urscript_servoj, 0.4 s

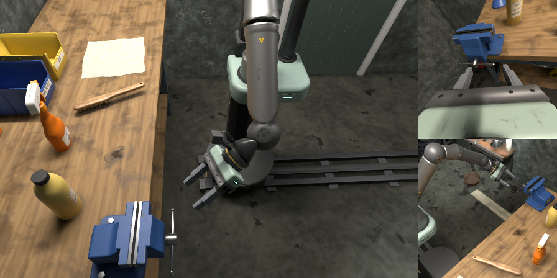R joints 28 34 21 101 -91 51 -46, 628 -277 1021, 35 -75 -56, -94 -28 -21, 69. Torso joints 511. Camera 936 -266 1642, -60 5 -79, 6 100 1
servoj([0.4831, 0.5848, 0.3622, 1.7634, -1.5946, 0.8886, -0.8052])
rq_move(95)
set_torso([0.511])

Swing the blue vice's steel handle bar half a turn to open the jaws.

servoj([0.4505, 0.4908, 0.3926, 1.8294, -1.5186, 0.9346, -0.8258])
rq_move(70)
